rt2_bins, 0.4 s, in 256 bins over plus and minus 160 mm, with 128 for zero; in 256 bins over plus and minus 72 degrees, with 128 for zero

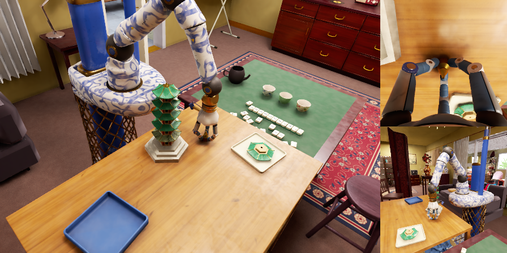R 459 111 20, 0 0 -100, 49 87 0, 20, tips 0 -19 146, 15 9 146, -15 10 147. Base. Camera 930 -557 757, -49 59 -64, 73 68 5

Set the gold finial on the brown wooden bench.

0 128 128 128 128 128 128 203 128 121 130 136 132 130 119 134 131 128 128 128
